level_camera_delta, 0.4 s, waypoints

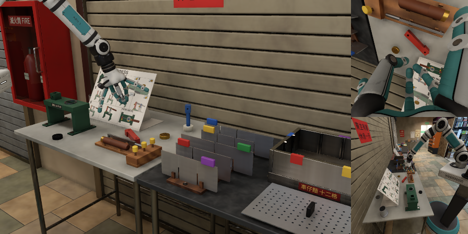R -239 421 1515, 33 94 7, -21 0 98, 16, tips 0 -15 146, 111 -36 130, 9 13 147, -10 13 147, -111 -36 130. Base. Camera 615, -1 31 95, 100 2 0

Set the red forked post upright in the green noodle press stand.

R506511509503522505519t500489500i501500500m506508500r494509500l499500500 B500500500
